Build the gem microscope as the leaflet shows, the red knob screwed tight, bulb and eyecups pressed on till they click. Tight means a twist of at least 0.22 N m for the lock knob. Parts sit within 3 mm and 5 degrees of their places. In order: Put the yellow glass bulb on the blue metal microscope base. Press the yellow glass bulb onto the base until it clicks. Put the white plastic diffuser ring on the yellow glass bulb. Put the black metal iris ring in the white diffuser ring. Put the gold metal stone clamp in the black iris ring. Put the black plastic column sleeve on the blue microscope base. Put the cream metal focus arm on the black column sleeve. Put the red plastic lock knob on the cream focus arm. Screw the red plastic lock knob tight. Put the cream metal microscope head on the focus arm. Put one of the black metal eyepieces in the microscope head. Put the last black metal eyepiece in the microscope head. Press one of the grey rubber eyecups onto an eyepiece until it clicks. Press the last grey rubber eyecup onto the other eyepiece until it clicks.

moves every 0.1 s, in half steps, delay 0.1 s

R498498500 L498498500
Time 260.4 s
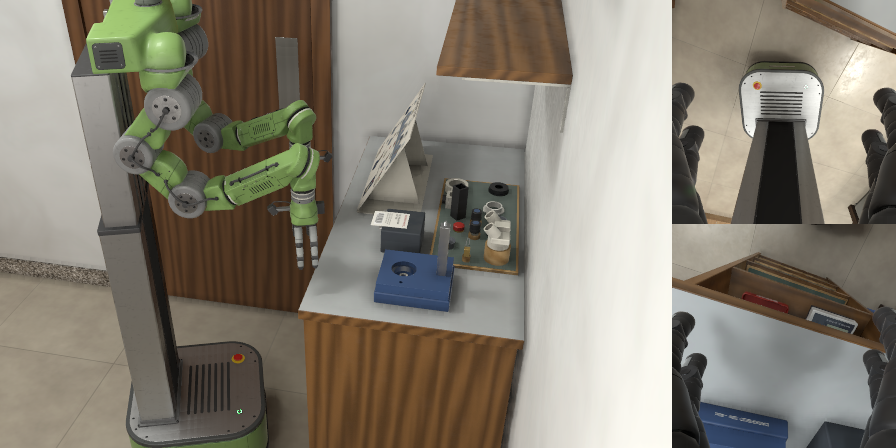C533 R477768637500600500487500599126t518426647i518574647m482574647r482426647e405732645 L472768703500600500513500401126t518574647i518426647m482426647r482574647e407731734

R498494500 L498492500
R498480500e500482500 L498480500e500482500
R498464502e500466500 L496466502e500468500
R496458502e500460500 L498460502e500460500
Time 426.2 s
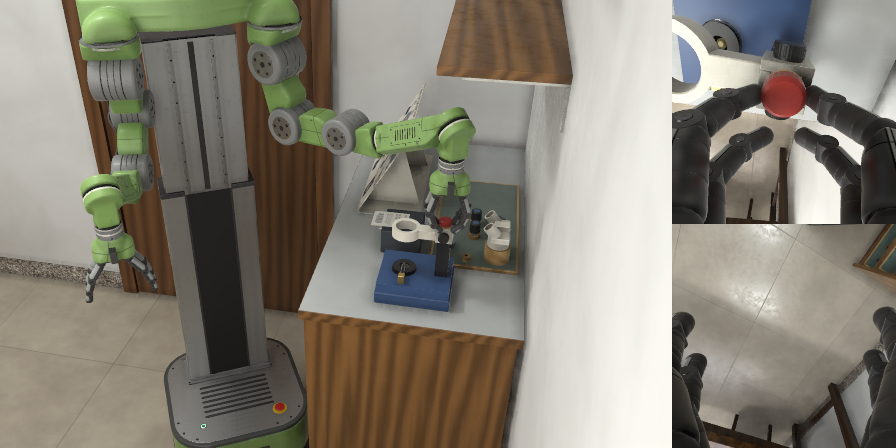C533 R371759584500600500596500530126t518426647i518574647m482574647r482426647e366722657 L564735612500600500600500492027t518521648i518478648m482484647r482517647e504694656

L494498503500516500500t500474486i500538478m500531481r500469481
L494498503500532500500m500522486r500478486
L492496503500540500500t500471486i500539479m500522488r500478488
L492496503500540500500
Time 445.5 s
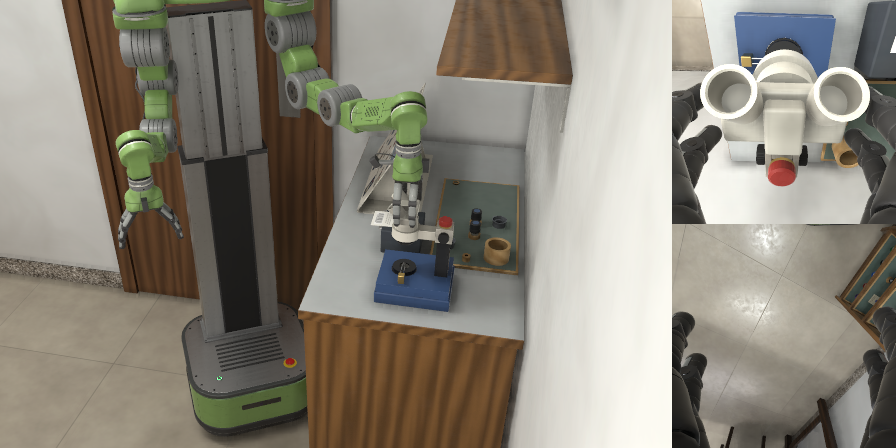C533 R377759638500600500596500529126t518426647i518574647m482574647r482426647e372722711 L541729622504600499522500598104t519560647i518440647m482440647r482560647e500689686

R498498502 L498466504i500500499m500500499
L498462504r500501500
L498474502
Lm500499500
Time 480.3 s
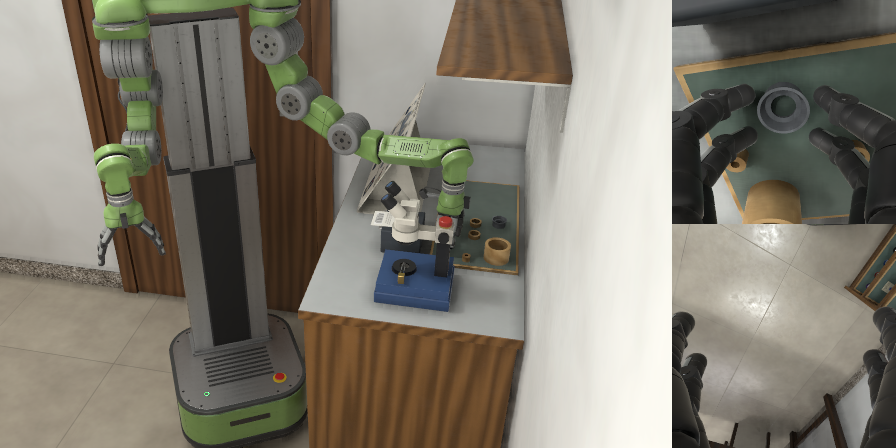C533 R368759620500600500596500529126t518426647i518574647m482574647r482426647e364722692 L575780665500600500538500593042t519529647i518471647m482471647r482529647e506717700

hold
hold
hold
L498498502
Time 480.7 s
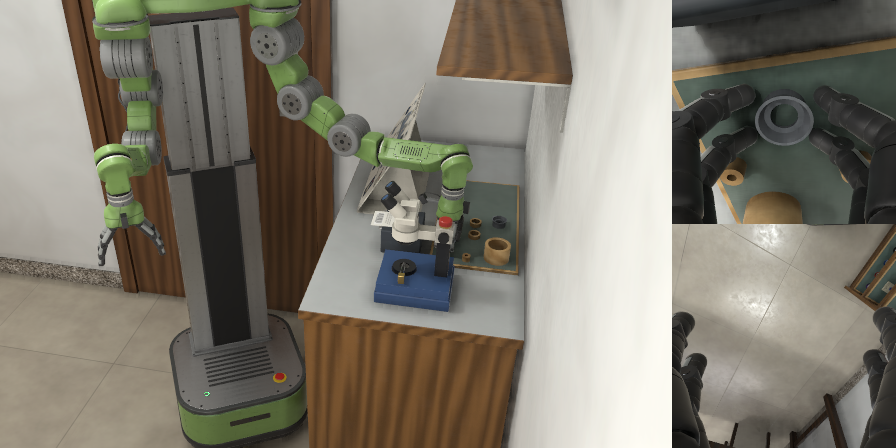C533 R368759620500600500596500529126t518426647i518574647m482574647r482426647e364722692 L575783665500600500538500593042t519529647i518471647m482471647r482529647e506717700

Lt500496500i500503500m500503500r500497500
Lt500490500i500509500m500509500r500491500
Lt500487500i500512500m500512500r500488500
Lt500493500i500513500m500512500r500488500
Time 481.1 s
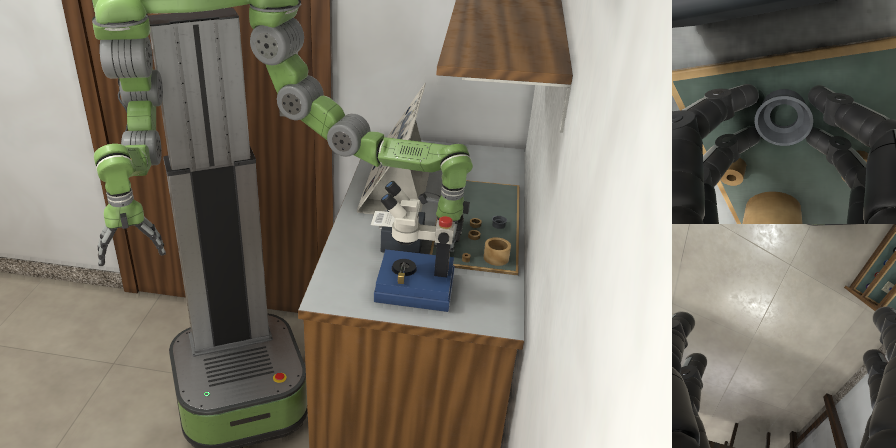C533 R368759620500600500596500529126t518426647i518574647m482574647r482426647e364722692 L575783665500600500538500593032t519523647i518475647m482475647r482525647e506717700

Lt500494500i500506500m500505500r500495500
Lt500498500m500502500r500498500
Lt500492497i500509496m500509496r500491496
Lt500486494i500518492m500518492r500482492
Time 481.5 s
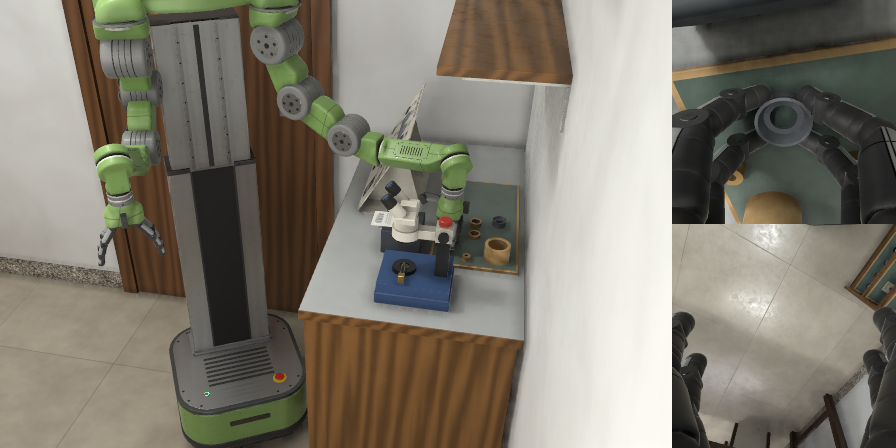C533 R368759620500600500596500529126t518426647i518574647m482574647r482426647e364722692 L575783665500600500538500593018t519516648i518482647m482482647r482518647e506717700

Lt500489495i500516493m500515494r500485494
Lt499490496i500515494m500515495
Lt499490496i500516493m500515494r500485494
Li500517493m500516494r500484494
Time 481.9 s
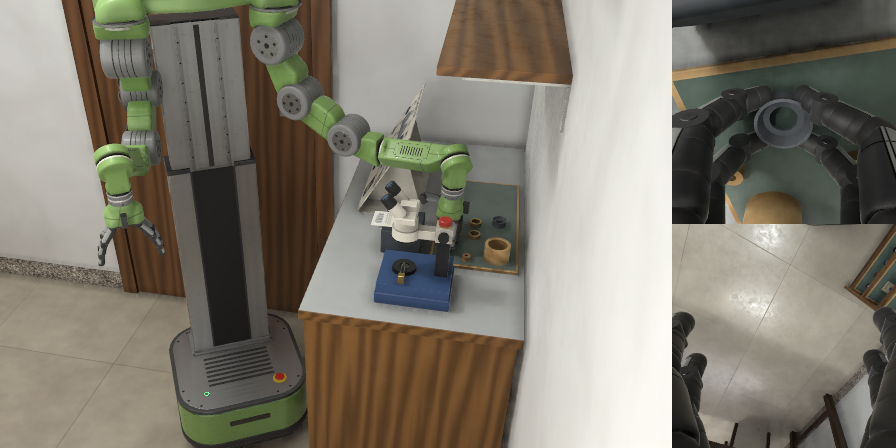C533 R368759620500600500596500529126t518426647i518574647m482574647r482426647e364722692 L575783665500600500538500593013t519514646i518485646m482485646r482515645e506717700

Lt499489495m500517493r500484493
Li500517493r500483493
Lt499488495i500518493
Li500518492m500518492
L496496502i500519492r500482493
Lt499487494r500482492
hold
Li500520491m500519491r500481491
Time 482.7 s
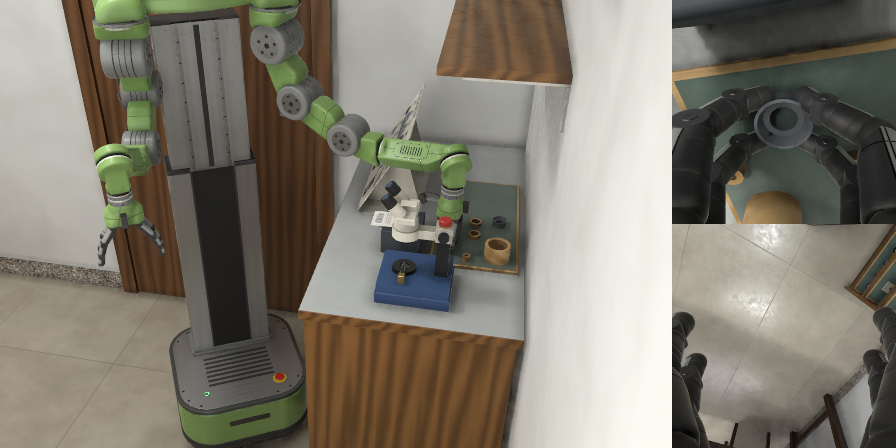C533 R368759620500600500596500529126t518426647i518574647m482574647r482426647e364722692 L575783665500600500538500593012t519513646i518485646m482485645r482515645e506717700

Lm500520491r500480491
L498490502t499486494i500521491m500521491
L498478502i500521490m500521490r500479491
L494456499500498498500i500522490
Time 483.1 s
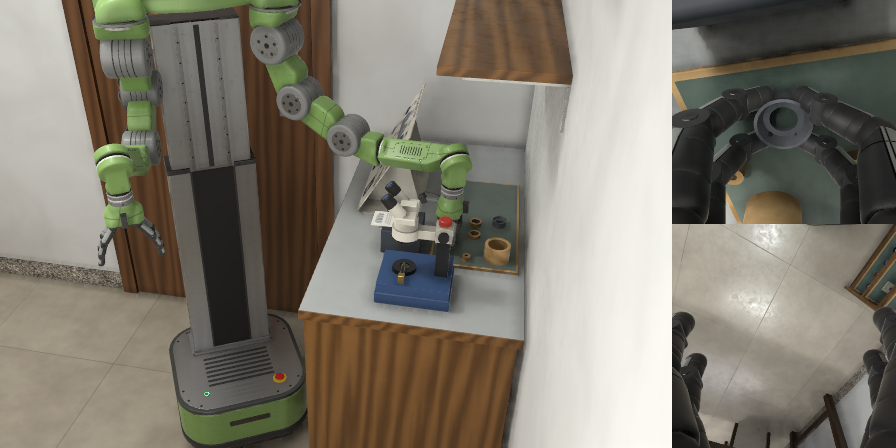C533 R368759620500600500596500529126t518426647i518574647m482574647r482426647e364722692 L575782665500600500538500592012t519513646i518485646m482485645r482515645e506717700

L488430495499498494500
L483408488497498490500i500521490
L477398484497498488500
L472394479499496488500
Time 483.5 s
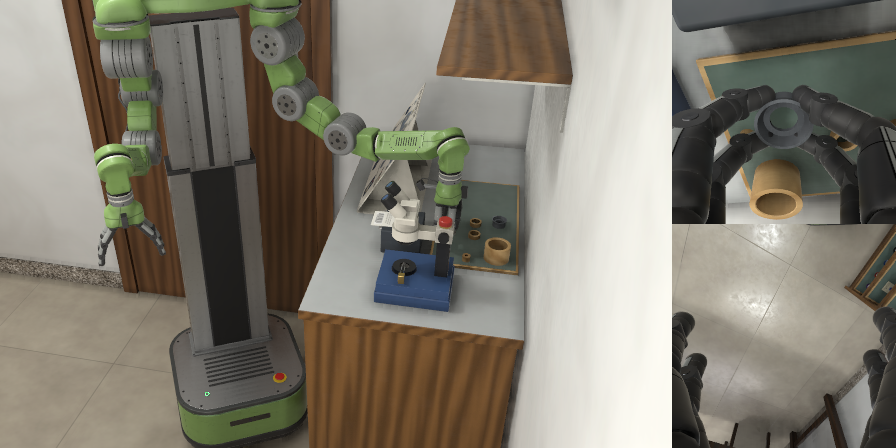C533 R368759620500600500596500529126t518426647i518574647m482574647r482426647e364722692 L573769664505600498537500593011t519513646i518486645m482486645r482515645e503716700

L468396477497496486500
L464398473496496484500
L461402468496496484500
L457402466496496482500
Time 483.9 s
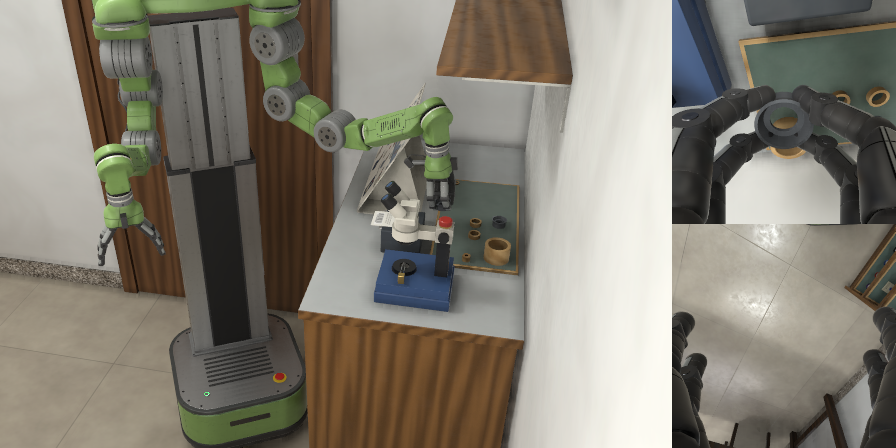C533 R368759620500600500596500529126t518426647i518574647m482574647r482426647e364722692 L567746658517598496534498594011t519513646i518486645m482486645r482515645e496713699

L453406463496494482500
L450410459494494479500
L446414453494494477500
L441422448494494479500
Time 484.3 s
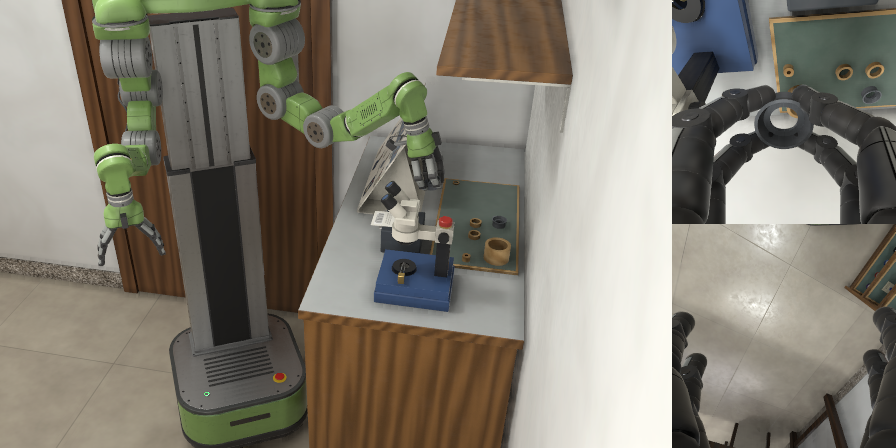C533 R368759620500600500596500529126t518426647i518574647m482574647r482426647e364722692 L558726650532594493530497595011t519513646i518486645m482486645r482515645e490709697

L435430446494496479500
L429444441494496479500
L426458435492496479500
L424480433492496481500
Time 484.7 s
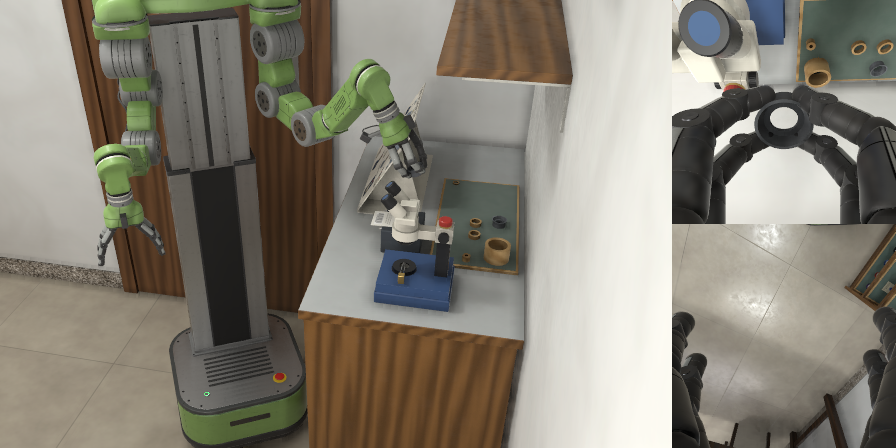C533 R368759620500600500596500529126t518426647i518574647m482574647r482426647e364722692 L545711638548587490525497597011t519513646i518486645m482486645r482515645e481706691

L424500433494496483500
L431516439495496486500
L444526453495498487500
L463526468497500492500
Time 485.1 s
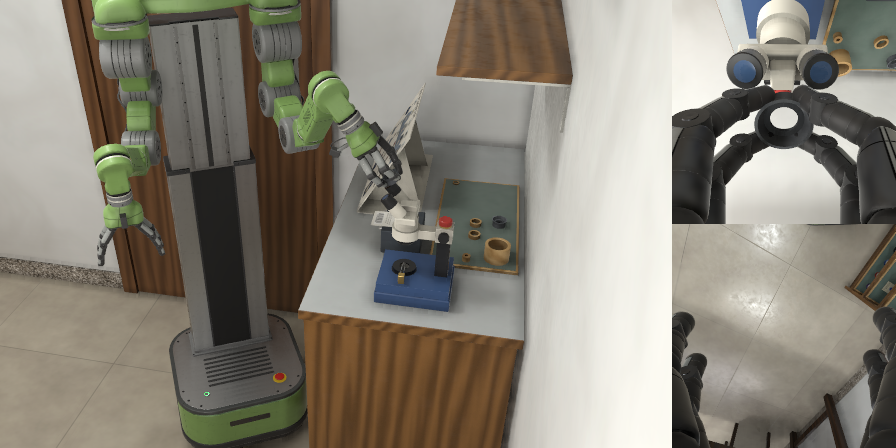C533 R368759620500600500596500529126t518426647i518574647m482574647r482426647e364722692 L529709623559580488522499598011t519513646i518486645m482486645r482515645e472710685

L478518482496500496500
L489512493
hold
hold
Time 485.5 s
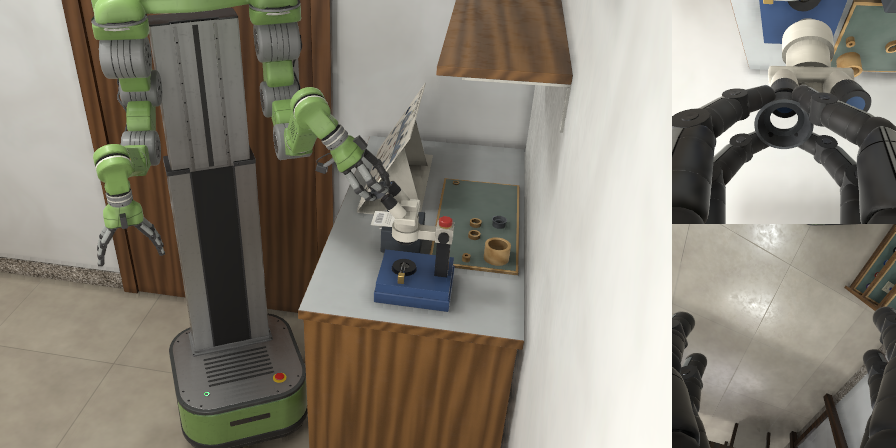C533 R368759620500600500596500529126t518426647i518574647m482574647r482426647e364722692 L523714617563576487521500598011t519513646i518486645m482486645r482515645e468714685

hold
hold
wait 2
L502500502
hold
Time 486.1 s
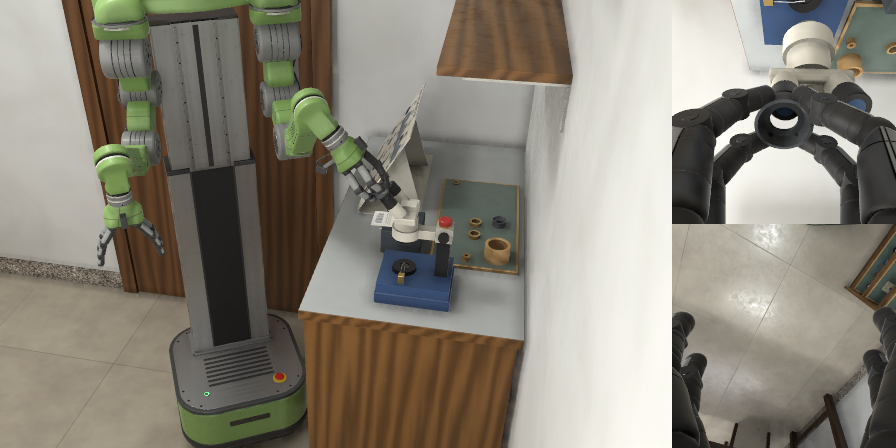C533 R368759620500600500596500529126t518426647i518574647m482574647r482426647e364722692 L523714617563577486521500598011t519513646i518486645m482486645r482515645e468714685

hold
L500498504
hold
hold
L502500502
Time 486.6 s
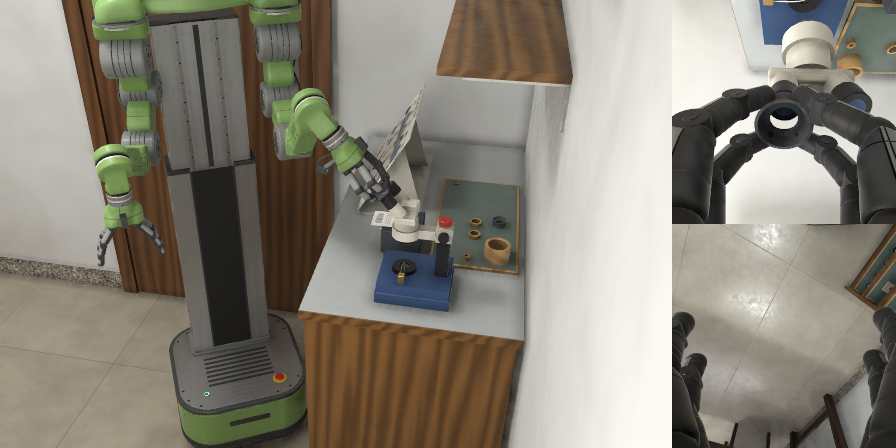C533 R368759620500600500596500529126t518426647i518574647m482574647r482426647e364722692 L523714618563577486521500598011t519513646i518486645m482486645r482515645e468714685

L502504502
L502504504
L502502504
hold
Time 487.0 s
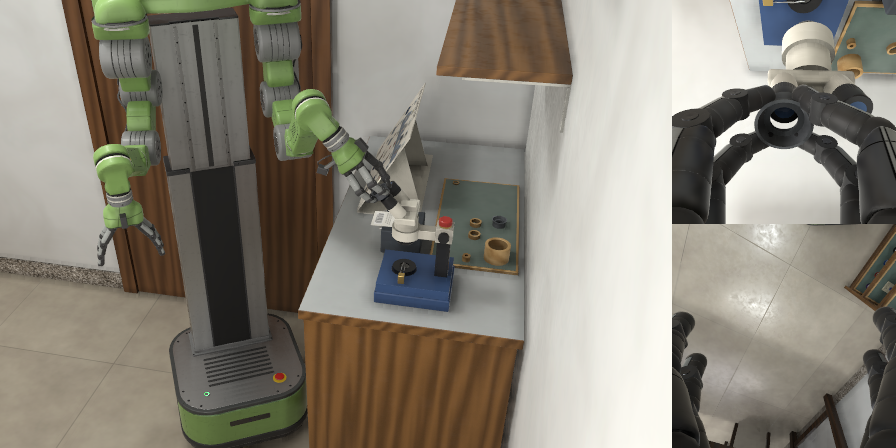C533 R368759620500600500596500529126t518426647i518574647m482574647r482426647e364722692 L524715618563577486521500598011t519513646i518486645m482486645r482515645e469714685

Lt499485493i501520491m501520491r501479491
hold
L500500502
hold
L502500502
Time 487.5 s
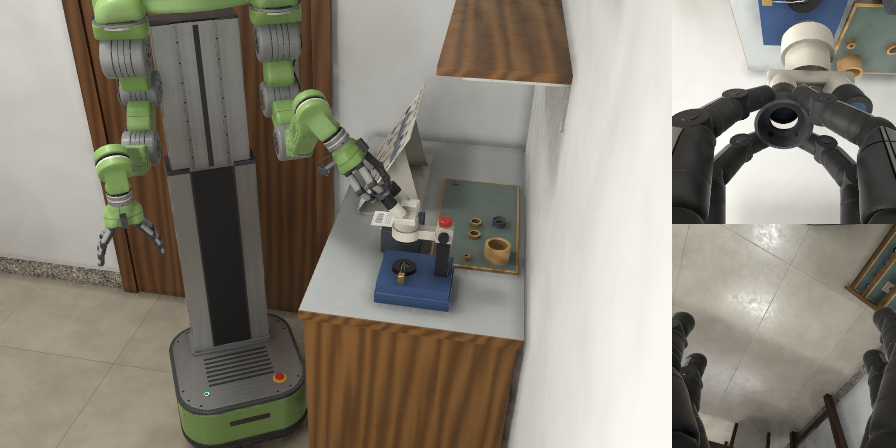C533 R368759620500600500596500529126t518426647i518574647m482574647r482426647e364722692 L524715618563577486521500598011t519513646i518486645m482486645r482515645e469715685

L502502500
L504506500
L504506502
L506506503
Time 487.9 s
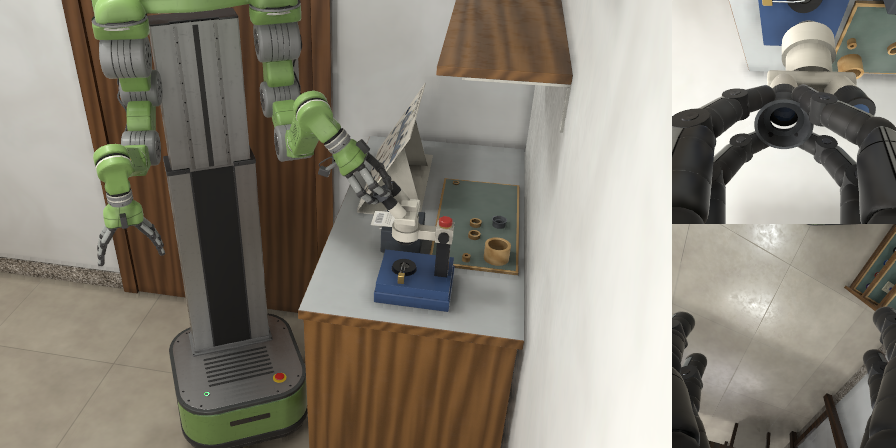C533 R368759620500600500596500529126t518426647i518574647m482574647r482426647e364722692 L525716617563577486521500598011t519513646i518486645m482486645r482515645e469715685

L506506501
L506506501
L504504500
L504504502
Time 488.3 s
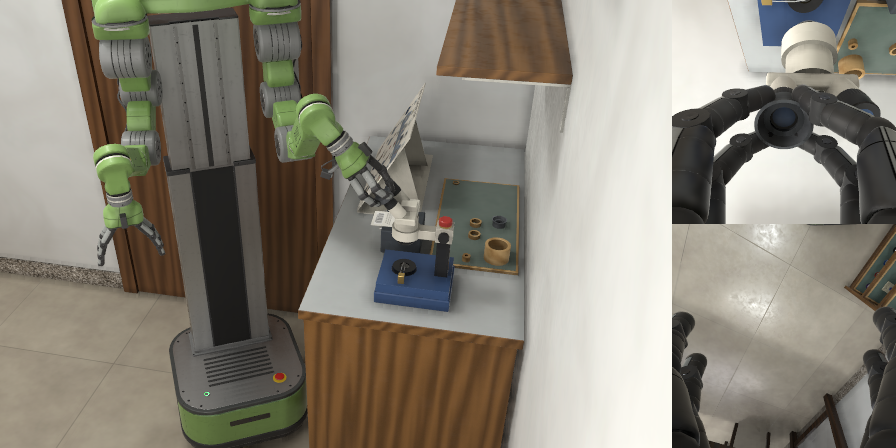C533 R368759620500600500596500529126t518426647i518574647m482574647r482426647e364722692 L526718617563577486521500598011t519513646i518486645m482486645r482515645e469716685

hold
hold
L502500502
hold
hold
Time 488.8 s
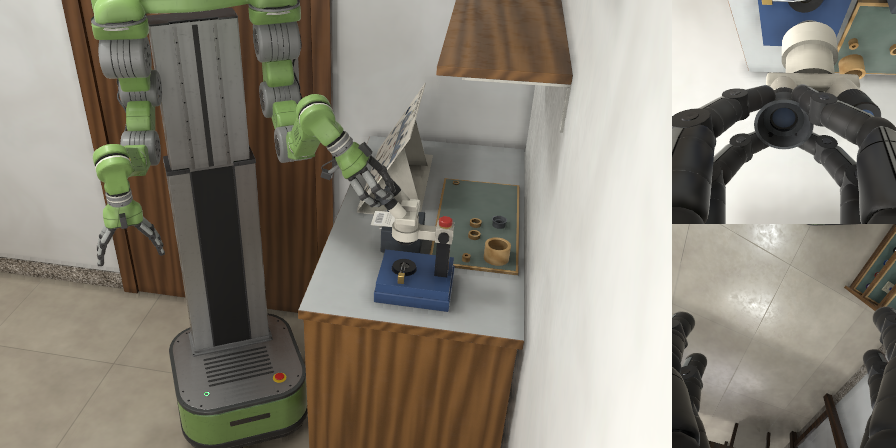C533 R368759620500600500596500529126t518426647i518574647m482574647r482426647e364722692 L526718617563577486522500598011t519513646i518486645m482486645r482515645e469716685

hold
L500498502i501520491m501520491r501479490
Li501520491m501520491r501479490
Li501520491m501520491r501479490
Li501520491m501520491r501479491
Lt499486494i501519492m501519492r501480492
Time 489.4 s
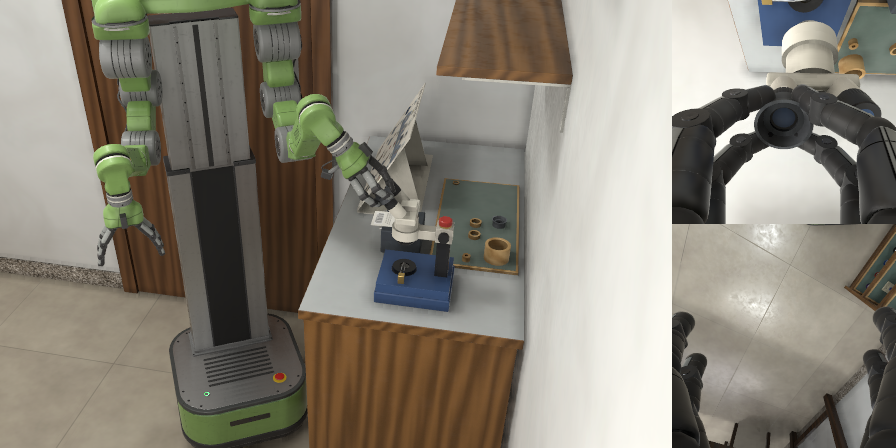C533 R368759620500600500596500529126t518426647i518574647m482574647r482426647e364722692 L526718617563577486521500598011t519513646i518486645m482486645r482515645e469716685

Lt499493498i501510497m501510497r501490497
Lt500501500i500500501m500500501r500499500
Li500499500m500499500r500501500
Lt500501499i500499499m500499499r500501499
Lt500501499i500498499m500499499r500501499
Lt500503500i500497500m500497500r500503500
Lt499510500i500491500m500490500r500510500
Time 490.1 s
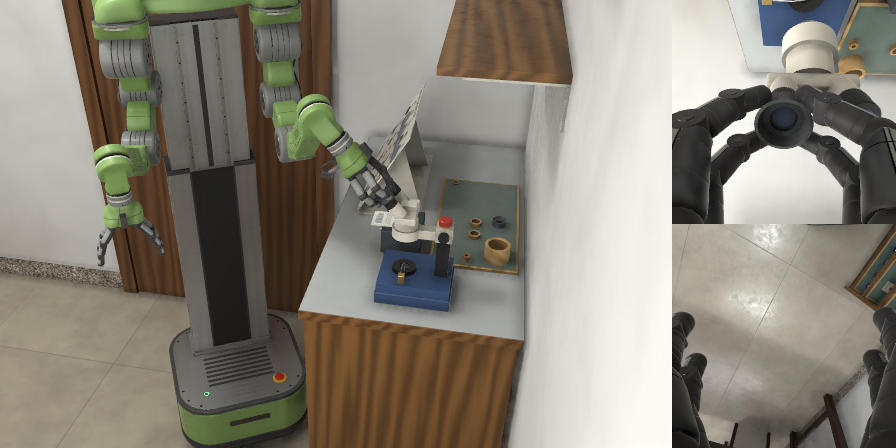C533 R368759620500600500596500529126t518426647i518574647m482574647r482426647e364722692 L526718617563577486521500598017t520516646i518483646m482483645r482517645e469716685

Lt499512501i500489501m500489501r500512501
Lt499509501i500493501m500493501r500507501
Lt499503501i500498501m500498501r500502501
Lt500499500
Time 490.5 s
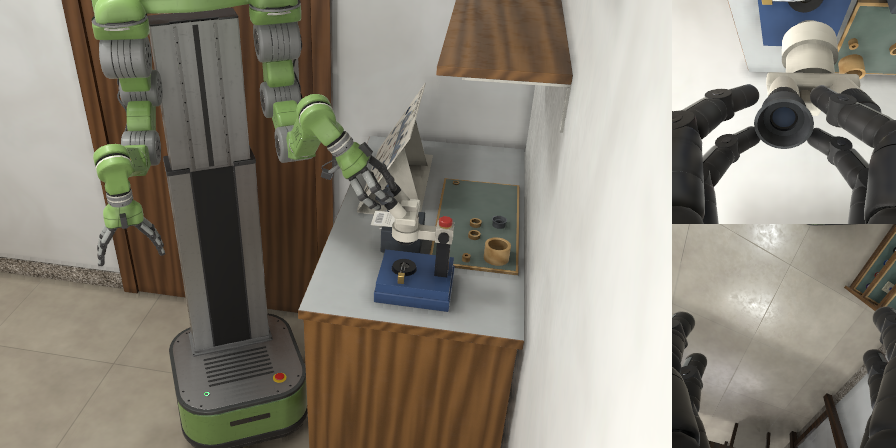C533 R368759620500600500596500529126t518426647i518574647m482574647r482426647e364722692 L526718617563577486521500598037t518527647i518474647m482474647r482527646e469716685

Li500501500
Lt500499500r500499500
hold
Lt500501500i500499500
L494494503t500504500i500496500m500497500r500503500
L486484505
L488466521500500502500m500497500r500503500
L500448544501500506500
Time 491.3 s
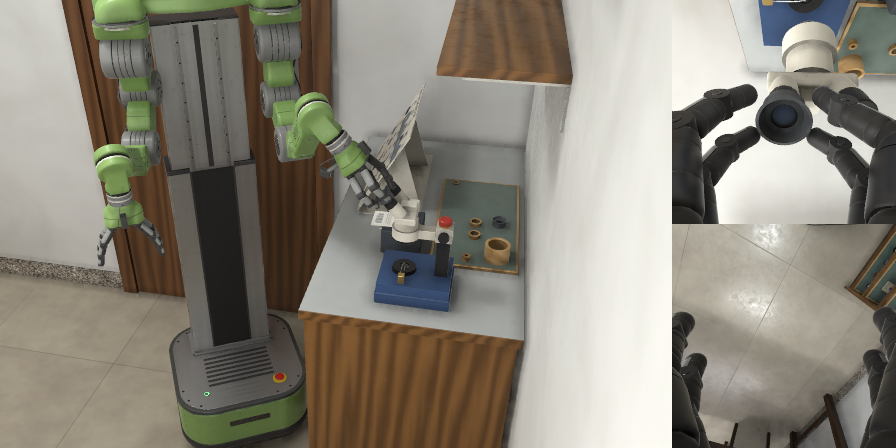C533 R368759620500600500596500529126t518426647i518574647m482574647r482426647e364722692 L525716617563577486521500598041t519529647i518472647m482472647r482528647e469715685

L530450563501498512500
L567470575502498516500
L590500573504498518500
L597524561504496518500
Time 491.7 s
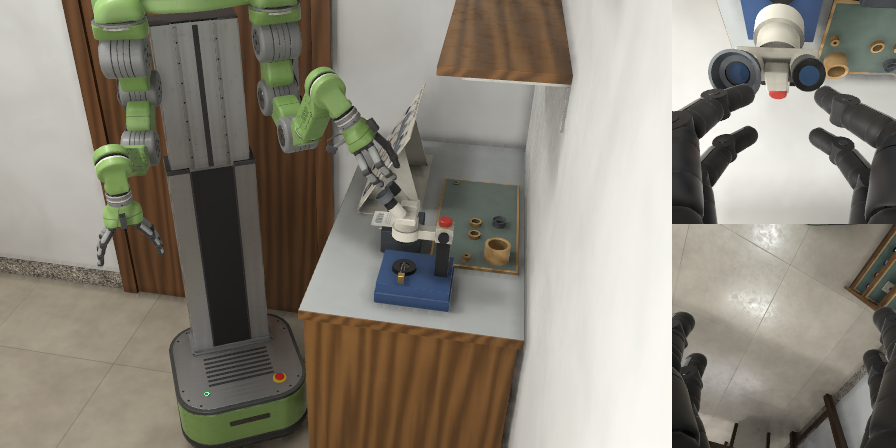C533 R368759620500600500596500529126t518426647i518574647m482574647r482426647e364722692 L531707629557581487521501598043t519530647i518470647m482471647r482529647e473709689

L586538544502498516500
L567540530501498512500
L544534520501498506500
L523522514502500502500
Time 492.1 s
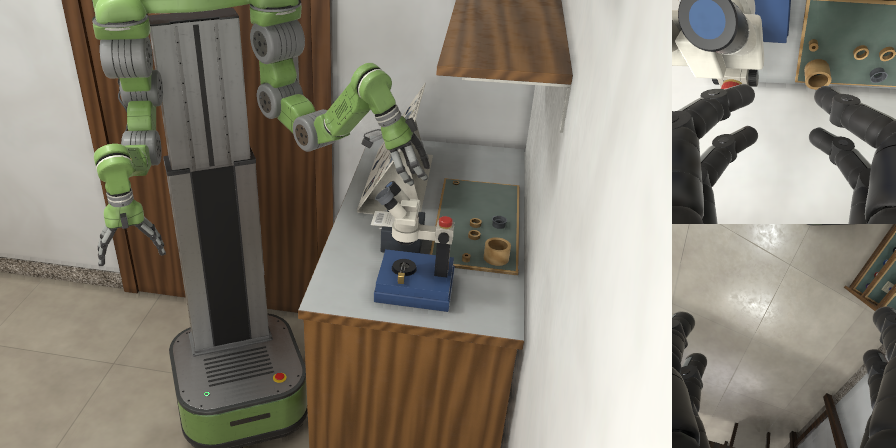C533 R368759620500600500596500529126t518426647i518574647m482574647r482426647e364722692 L550715639546588490519501598043t519530647i518470647m482471647r482529647e484710691

L507510509500500500500
hold
L498498502
hold
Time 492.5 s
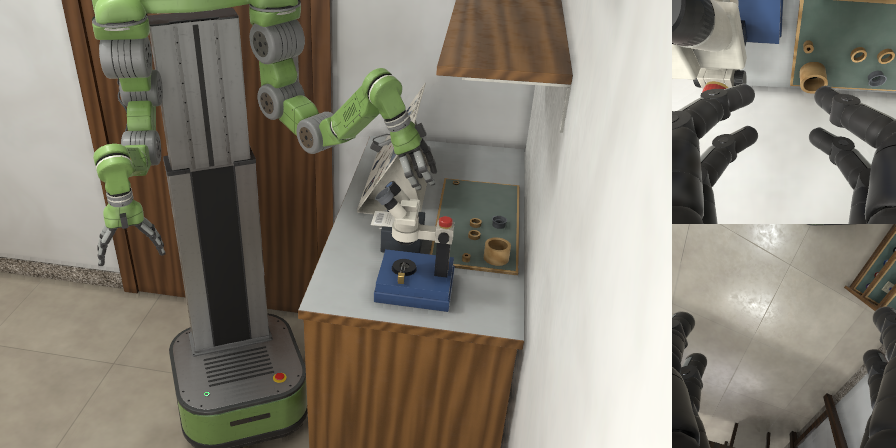C533 R368759620500600500596500529126t518426647i518574647m482574647r482426647e364722692 L553718641545589490519501598043t519530647i518470647m482471647r482529647e486712692

hold
B500505500
B499516500
B497528500
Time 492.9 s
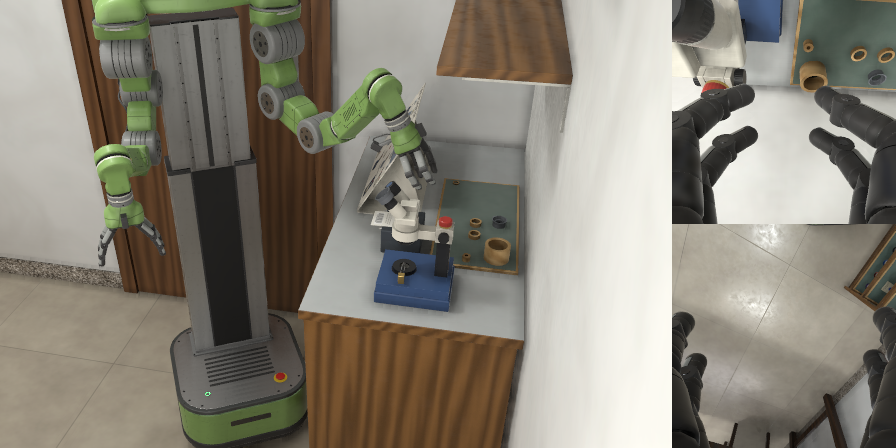C533 R369759620500600500596500529126t518426647i518574647m482574647r482426647e365722692 L554718641545589491519501598043t519530647i518470647m482471647r482529647e487712692

B497533500
B498528500
B499516500
L490496497500500500500
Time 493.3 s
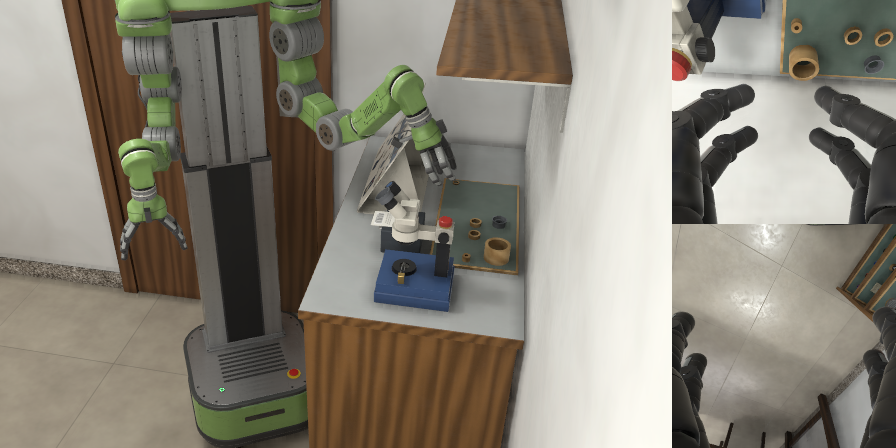C533 R383758626499600500596501529126t518426647i518574647m482574647r482426647e376722697 L568719647544589490519501598043t519530647i518470647m482471647r482529647e498712697

hold
hold
hold
hold
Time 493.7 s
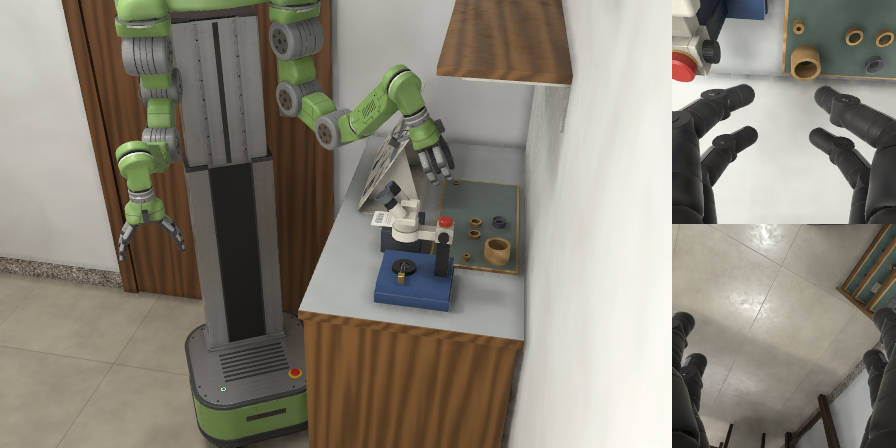C533 R380759624501600500596499529126t518426647i518574647m482574647r482426647e377722697 L564718645545589490519501598043t519530647i518470647m482471647r482529647e499711697

hold
L511504507
hold
hold
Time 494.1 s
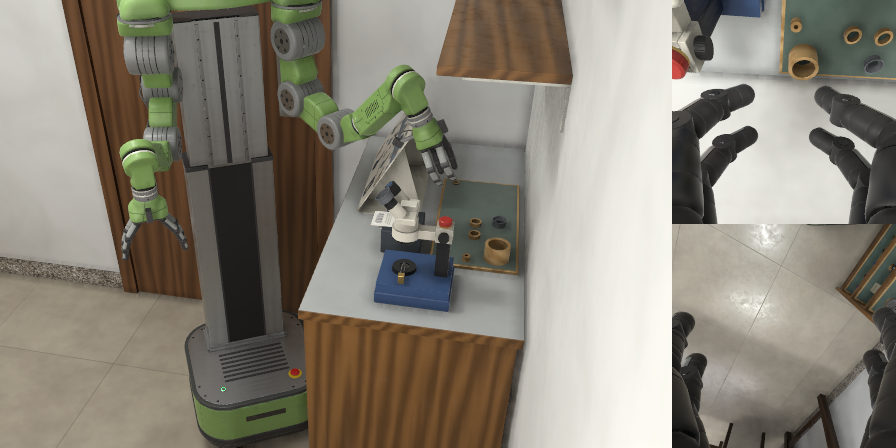C533 R382758625500600500596500529126t518426647i518574647m482574647r482426647e377722697 L567719647544589490519501598043t519530647i518470647m482471647r482529647e499712697

L504498498500500500500
L522502498500500502500
L554516503501498506500
L582528508501498508500
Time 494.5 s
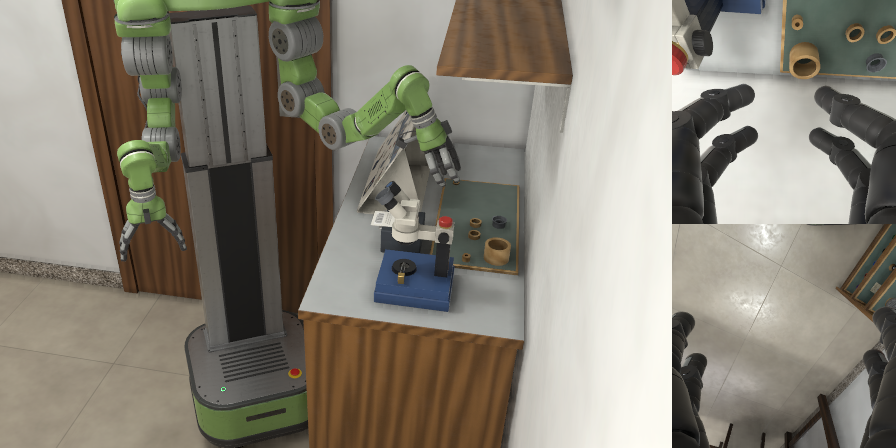C533 R381759625500600500596500529126t518426647i518574647m482574647r482426647e377722697 L570719645543590491519501598043t519530647i518470647m482471647r482529647e501711696

L595540515501498510500
L596546523501498512500
L591550533501498514500
L583554540501498514500
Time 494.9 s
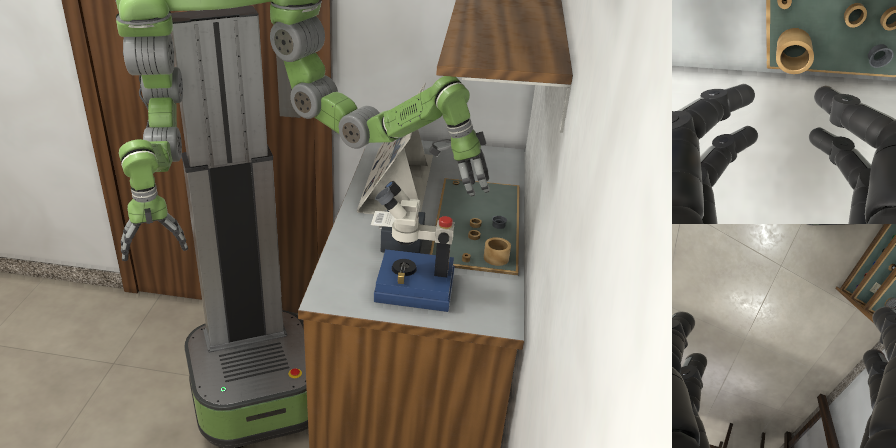C533 R382759625500600500596500529126t518426647i518574647m482574647r482426647e377722697 L591729649534594494517501599043t519530647i518470647m482471647r482529647e514709694

L574558549501498514500
L567562556501498514500
L560566564503498514500
L550570571503498514500
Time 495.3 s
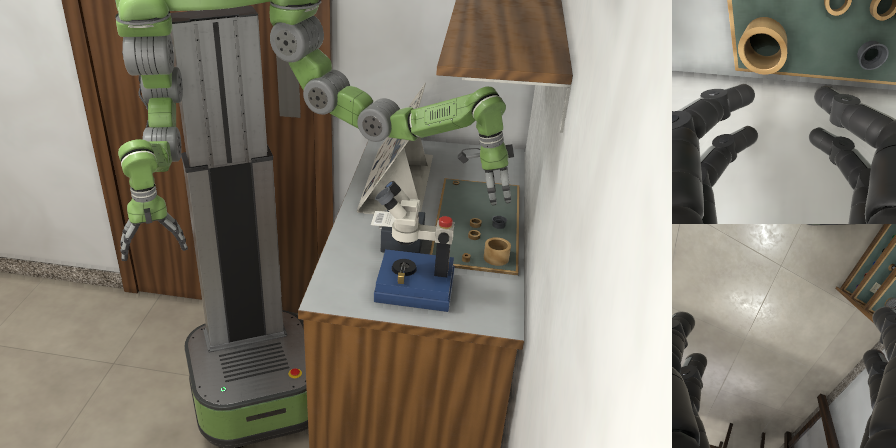C533 R381759625500600500596500529126t518426647i518574647m482574647r482426647e377722697 L607743659522597496515501599043t519530647i518470647m482471647r482529647e527705697

L537570576501498514500
L527570579501498512500
L517570580503498510500
L507566577503498508500
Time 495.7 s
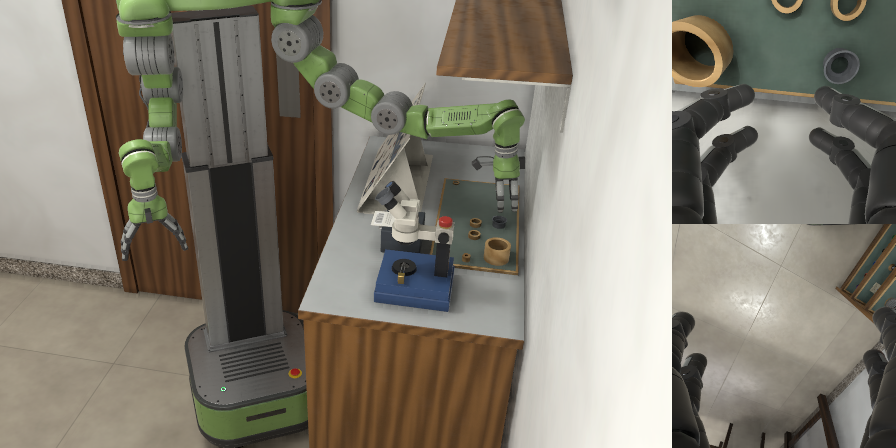C533 R382759625500600500596500529126t518426647i518574647m482574647r482426647e377722697 L615759676511599498513501599043t519530647i518470647m482471647r482529647e535703704

L500556566501500506500
L495544554500500504500
L492528537
L494516522
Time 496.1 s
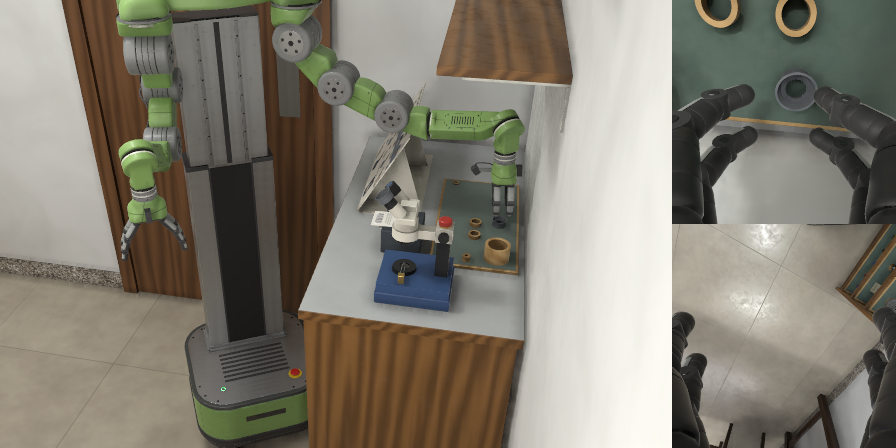C533 R382759625500600500596500529126t518426647i518574647m482574647r482426647e377722697 L615771689506600499513500599043t519530647i518470647m482471647r482529647e537704710

L495508510502500500500
L496502504
hold
hold
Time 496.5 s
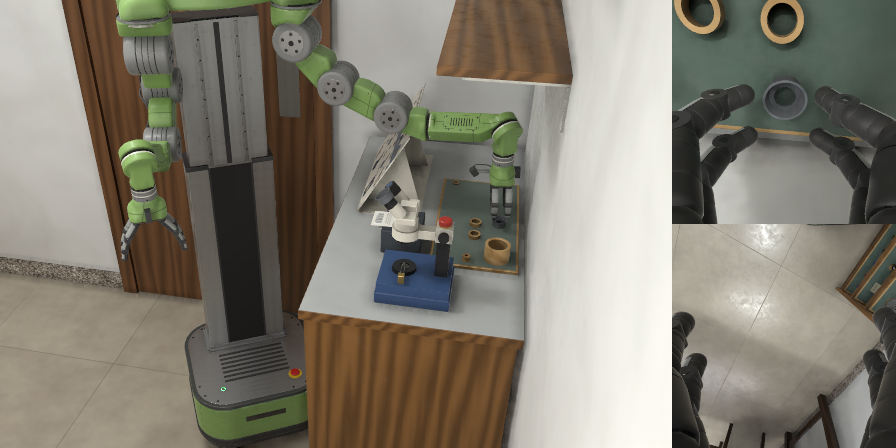C533 R382759625500600500596500529126t518426647i518574647m482574647r482426647e377722697 L615773691505600500513500599043t519530647i518470647m482471647r482529647e537706711

hold
hold
L496496504
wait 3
L500510500
